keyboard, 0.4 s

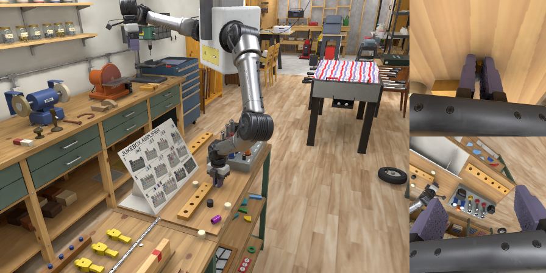R -346 180 1490, 0 100 0, -36 0 93, 94. L 46 784 1213, 0 100 0, 81 0 -58, 11. Base. Camera 808, -1 41 91, 100 2 0

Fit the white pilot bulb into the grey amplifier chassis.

L> d3 r13 w3 q9 x11
